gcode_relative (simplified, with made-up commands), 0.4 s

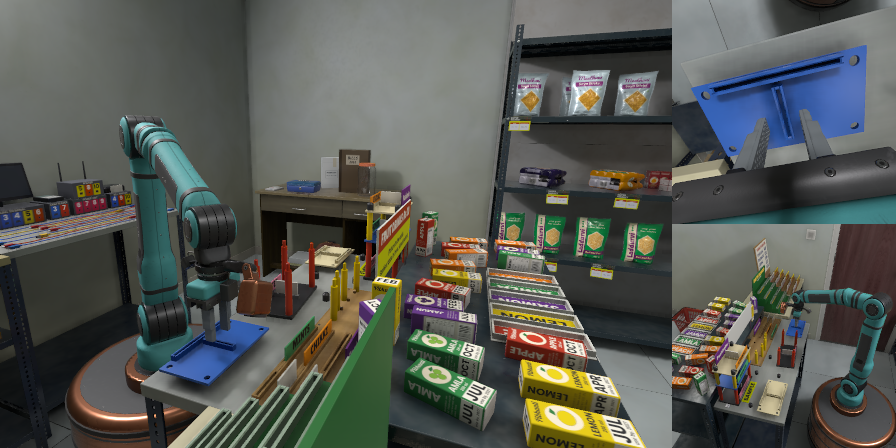R 601 28 59, 0 0 -100, -56 83 0, 37. Base. Camera 1304 -169 458, -79 56 -24, 57 82 1

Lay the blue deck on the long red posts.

G91 G1 X0.4 Y0.7 Z-16.9
